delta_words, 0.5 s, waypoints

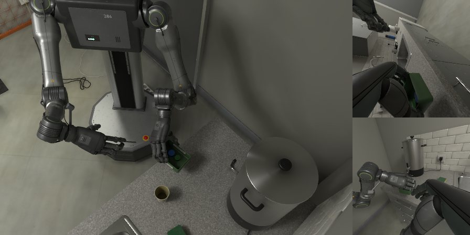R -241 1087 605, 35 76 55, 84 0 -54, 112, tips 18 -9 148, 25 121 149, 5 121 149, -15 121 145, -33 118 125. L 3 1197 584, 49 78 -40, 64 0 77, 86, tips 18 -5 149, 25 -109 151, 5 -108 149, -14 -106 145, -33 -108 129. Camera 2210, 2 84 54, 100 -3 0

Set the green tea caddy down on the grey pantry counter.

R right 0 open 1t500499500i500500500m500500500r500500500l500502499 L right 63 down 22 near 44 ccw 33 tipright 1 close 15t499485500i500501500m500512499r500499500
